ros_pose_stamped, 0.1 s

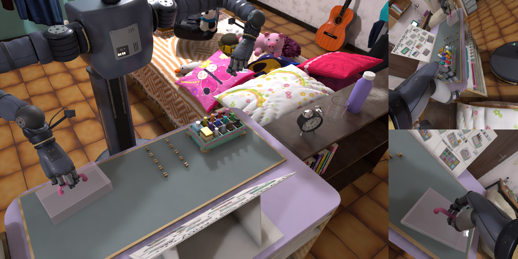R 421 -427 89, 0 0 -100, 100 1 0, 8, tips 15 34 124, 23 57 125, 6 57 125, -10 40 63, -21 39 57. L 401 350 161, 0 1 -100, -26 97 1, 24, tips 15 -27 124, 24 -66 125, 6 -66 125, -10 -40 66, -21 -39 60. Base. Camera 1075 -532 831, -53 51 -68, 67 74 3
right_pose: {position: {x: 0.4210, y: -0.4274, z: 0.0888}, orientation: {x: -0.703, y: -0.711, z: 0.000, w: 0.001}}
right_gripper: {position: 0.0080}
right_thumb: {thumb_x: 0.0150, thumb_y: 0.0344, thumb_z: 0.1239}
right_index: {index_x: 0.0231, index_y: 0.0574, index_z: 0.1255}
right_middle: {middle_x: 0.0057, middle_y: 0.0574, middle_z: 0.1250}
right_ring: {ring_x: -0.0098, ring_y: 0.0403, ring_z: 0.0633}
right_little: {little_x: -0.0208, little_y: 0.0390, little_z: 0.0573}
left_pose: {position: {x: 0.4011, y: 0.3501, z: 0.1606}, orientation: {x: -0.130, y: 0.992, z: 0.003, w: 0.001}}
left_gripper: {position: 0.0236}
left_thumb: {thumb_x: 0.0151, thumb_y: -0.0275, thumb_z: 0.1244}
left_index: {index_x: 0.0242, index_y: -0.0657, index_z: 0.1252}
left_middle: {middle_x: 0.0062, middle_y: -0.0664, middle_z: 0.1253}
left_ring: {ring_x: -0.0099, ring_y: -0.0403, ring_z: 0.0661}
left_little: {little_x: -0.0209, little_y: -0.0391, little_z: 0.0599}
base: {forward: 0.0000, left: 0.0000, turn_left: 0.000}

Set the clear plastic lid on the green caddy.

right_pose: {position: {x: 0.4221, y: -0.4275, z: 0.1046}, orientation: {x: -0.703, y: -0.711, z: -0.001, w: 0.000}}
right_gripper: {position: 0.0000}
right_thumb: {thumb_x: 0.0161, thumb_y: 0.0435, thumb_z: 0.1211}
right_index: {index_x: 0.0224, index_y: 0.0535, index_z: 0.1242}
right_middle: {middle_x: 0.0055, middle_y: 0.0528, middle_z: 0.1232}
right_ring: {ring_x: -0.0098, ring_y: 0.0403, ring_z: 0.0609}
right_little: {little_x: -0.0199, little_y: 0.0390, little_z: 0.0547}
left_gripper: {position: 0.0239}
left_thumb: {thumb_x: 0.0153, thumb_y: -0.0270, thumb_z: 0.1243}
left_index: {index_x: 0.0242, index_y: -0.0658, index_z: 0.1251}
left_little: {little_x: -0.0211, little_y: -0.0392, little_z: 0.0595}
base: {forward: 0.0002, left: 0.0000, turn_left: 0.000}
